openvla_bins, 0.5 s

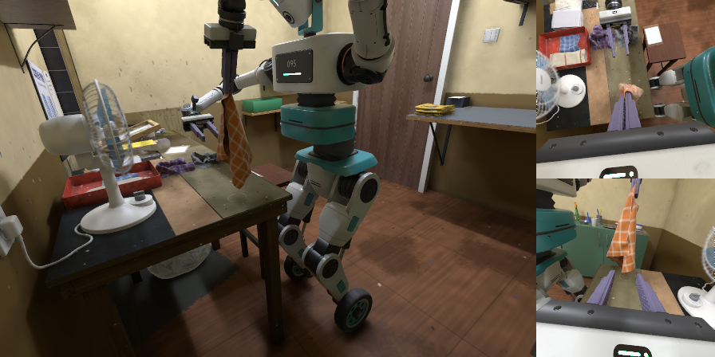R -225 -163 990, 53 54 -66, -85 25 -47, 50. L -120 -268 759, -16 73 66, 84 -25 48, 2. Base. Camera 1134, -6 -92 -38

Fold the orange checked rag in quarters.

133 132 126 124 141 132 79 128 124 127 127 106 119 5 128 128 128
